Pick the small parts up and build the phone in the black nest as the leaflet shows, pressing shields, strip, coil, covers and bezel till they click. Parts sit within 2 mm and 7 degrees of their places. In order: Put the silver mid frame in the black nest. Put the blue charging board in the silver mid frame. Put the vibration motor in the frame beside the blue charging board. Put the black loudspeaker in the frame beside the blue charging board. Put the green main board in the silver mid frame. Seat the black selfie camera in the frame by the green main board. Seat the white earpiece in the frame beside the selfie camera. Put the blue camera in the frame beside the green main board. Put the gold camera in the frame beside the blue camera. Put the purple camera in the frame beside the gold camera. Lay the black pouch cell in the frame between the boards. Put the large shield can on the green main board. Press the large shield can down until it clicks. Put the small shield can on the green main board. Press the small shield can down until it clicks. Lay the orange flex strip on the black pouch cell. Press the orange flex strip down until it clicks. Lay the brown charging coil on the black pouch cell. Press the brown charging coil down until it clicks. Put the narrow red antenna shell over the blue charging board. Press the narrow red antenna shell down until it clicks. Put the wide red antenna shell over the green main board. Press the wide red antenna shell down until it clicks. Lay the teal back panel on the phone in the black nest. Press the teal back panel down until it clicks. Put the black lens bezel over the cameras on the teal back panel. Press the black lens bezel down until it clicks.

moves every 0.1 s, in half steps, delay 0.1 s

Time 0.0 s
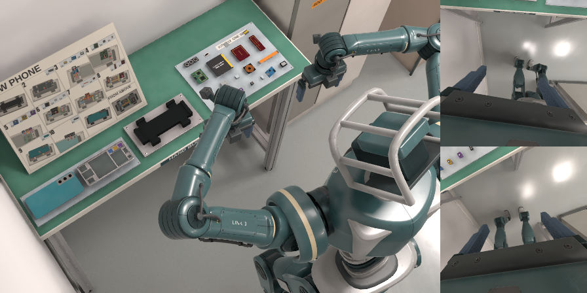C563 R583881488499600500589501546110e656838503 L518857432499600500589501546110e494801361

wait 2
L494498500502494500500
L486498497502488500500
L478496495504480498500
L468494494506472496500
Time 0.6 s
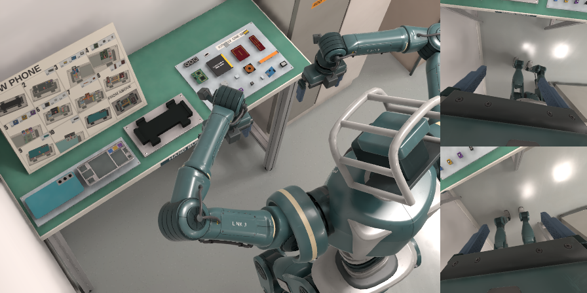C563 R583881488499600500589501546110e656838503 L516857431499600500587500550110e494802359

L460494491506464496500e498516468
L455496489508456495500e499518462
L449496486511450493500e495528458
L445500482509444491500e493536457
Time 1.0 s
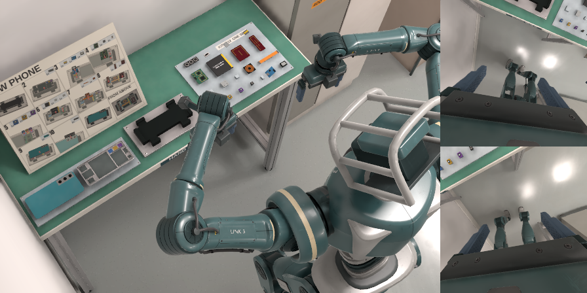C563 R583881488499600500589501547110e656838503 L508856430502600506570494571110e493806352

L441506480509440487500e491546457
L443512480509436483500e491552459
L445518482507434480500e488558463
L447526484505434478500e486566471
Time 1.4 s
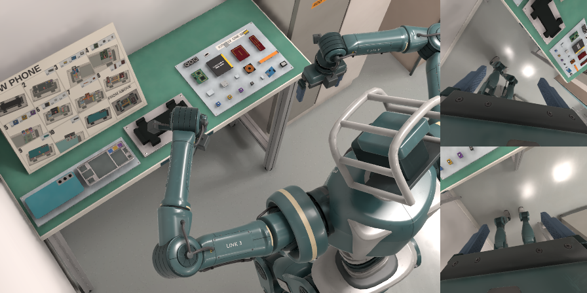C563 R583881488499600500589501547110e656838503 L495857425507598516530482594110e491816343

L451536489504434474500e485570479
L458544495502434470500e485574487
L468550504498434468500e484572499
L479554515494438468500e481574513
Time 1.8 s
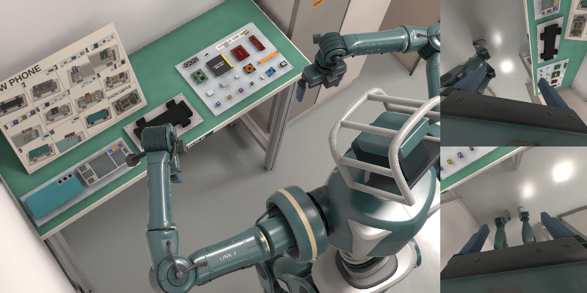C563 R583881488499600500589501547110e656838503 L485864423517595526477478595110e488832338

L488558527490444467500e480576527
Re500500498 L497558538486448467500e479572539
L509556547482452469500e479564549
L518550557480454475500e480552561
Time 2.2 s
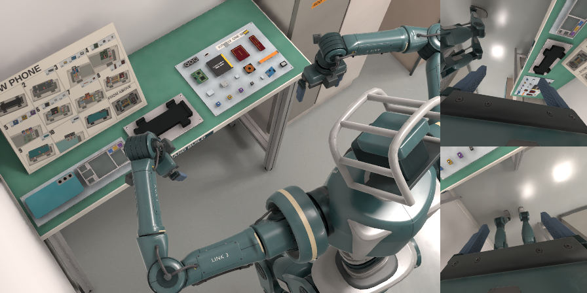C563 R583881488499600500589501546110e656838503 L481876428528591529435496576110e484848343

L524546562477460478500e481540569
L530540566475464484500e485532571
L532532566475466490500e487516577
L534524564474468496500e491504578
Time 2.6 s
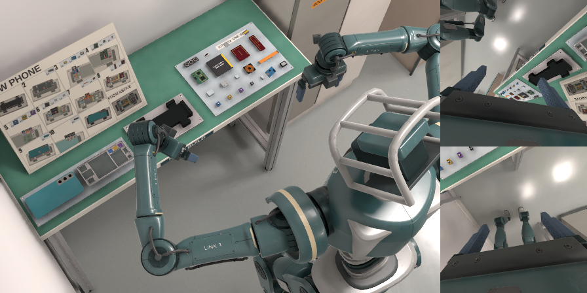C563 R583881488499600500589501546110e656838503 L486886442536590524416520550110e480858358

L532518562474468500500e494500582
L530512558476470506500e497484576
L527508552477472510500e499476570
L521500548481474515500e504476566
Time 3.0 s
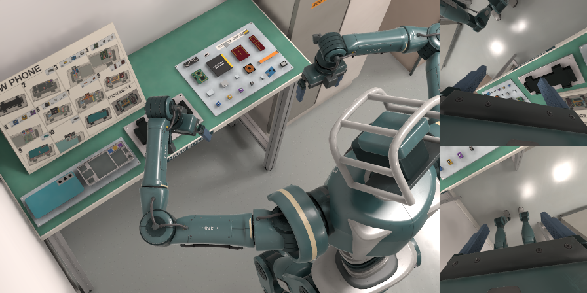C563 R583881488499600500589501546110e656838503 L493891456531594513407528524110e478857376

L517496543483474517500e506468561
L512494537487476519500e508468555
L506492530489478519500e509470547
Re502500500 L504492524491480517500e509466539
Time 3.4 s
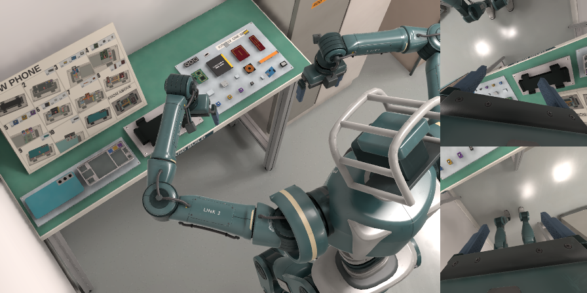C563 R583881488499600500589501547110e656838503 L497890466517598505402517501110e479851390

L501490522493482518500e510470533
L499490518495486516500e508478525
L499492514497488512500e507478517
L497494508499492508500
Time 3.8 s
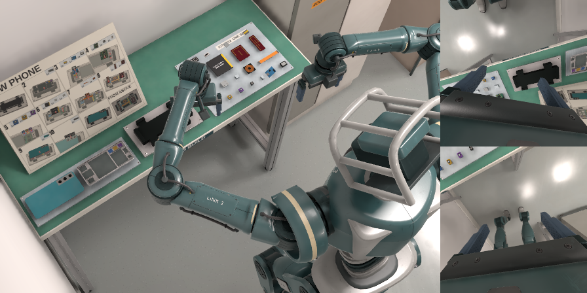C563 R583881488499600500589501546110e656838503 L497888471504600501401504487110e481845397

L498496504500496504500
L500498502
hold
hold
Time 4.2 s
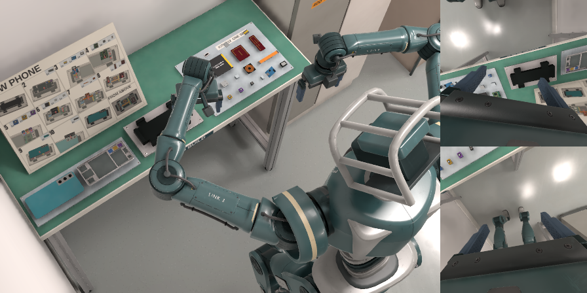C563 R583881488499600500589501546110e656838503 L497887472500600500402500483110e482842399

B503502503
B511506511
B523513523
L496504502500500500500 B534520534
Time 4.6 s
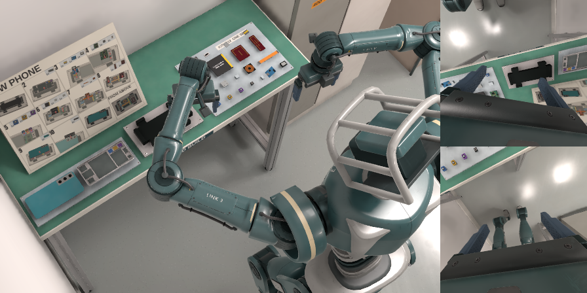C563 R579881489499600500587501549110e653838505 L493887471500600500402500481110e480843398

B543526543
B548529548
B551531552
B551532552
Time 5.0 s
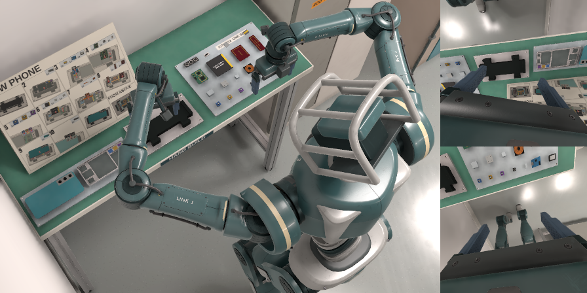C563 R546881495499600500580501560110e621838519 L463887465500600500405500468110e462843392

B548529549
B543526543
L502498500 B533520534
B523514524
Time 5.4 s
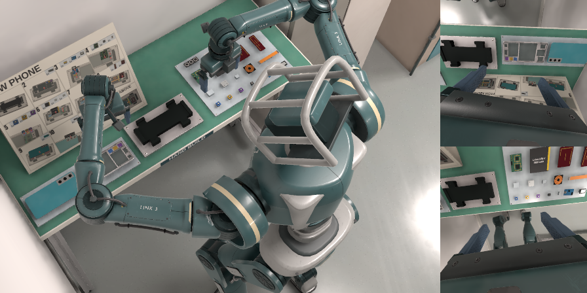C563 R509881497500600500571500571110e579838532 L432888455500600500411500454110e441843382

B511507512
hold
hold
hold
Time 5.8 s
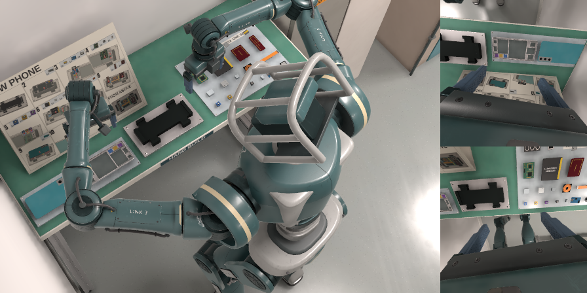C563 R502881496499600500568501573110e566838534 L426887452500600500413500452110e435843378

hold
hold
hold
R502500500 L500500500500500500478
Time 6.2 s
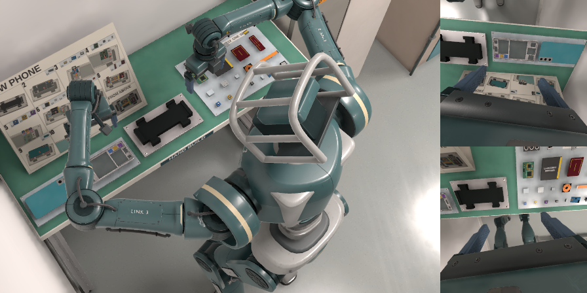C563 R502881496499600500568501573110e567838534 L426887452500600500412500452110e436843378

R506504504500506500500 L500506498500506500500
R515510511500512500500 L502510496500512500500
R527516520500520500500 L504516494500520500500
R536520525500528500460 L505522492500528500500
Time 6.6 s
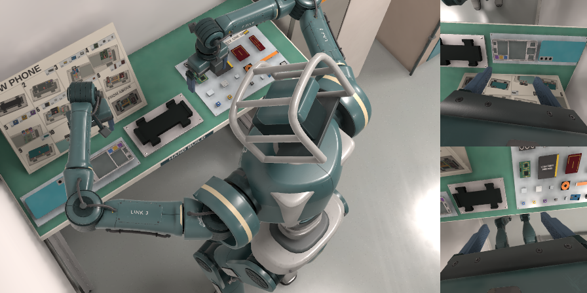C563 R505882498499600500573501568110e568838534 L426889452500600500410500457088e436843378

R538522529500534500460 L505526490500532500500
R540524529500536498460 L505528490500534500500
R540524529500538498460 L505526490500536500500
R538522529500538500460 L505524492500536500500
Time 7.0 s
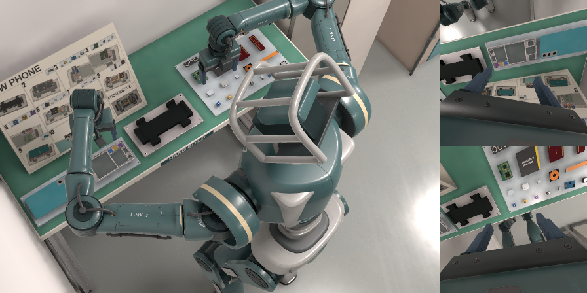C563 R513887504500600500588500547087e578841537 L428895450500600500402500481088e436845376

R536522527500538500460 L505524492500536500500
R536522527500538500463 L505524492500536500500
R536522527500538500500 L503524492500536500500
R536520525500538500500 L504526494500538500500
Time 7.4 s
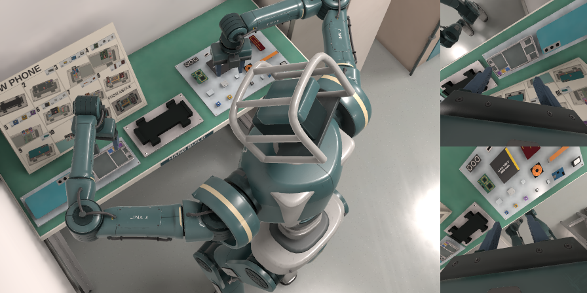C563 R521892510499600500598501519051e589844539 L428900448500600500400500509088e436848374

R534520524500536498500 L504524496500536500500
R534520524500536498500 L502524496500536500500
R534520524500538500500 L502524496500536500500
R536520527500538500500e543502493 L502524496500536500500
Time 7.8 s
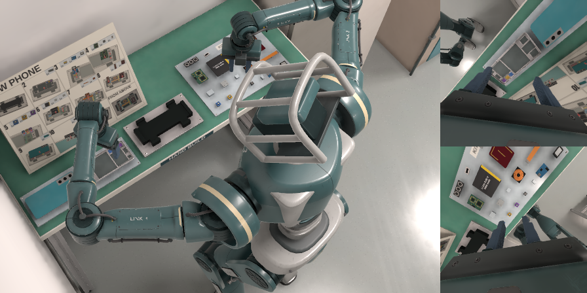C563 R529897515500600500600500491036e599846538 L429906447500600500407500536088e436850372

R536520527500538500500 L502526496500536500500e500502500
R534520524500538500500 L500526496500536500500e500500500
R536522527500538498500 L500526498500536500500e500506500
R538522527500536498500 L500530498500536500500
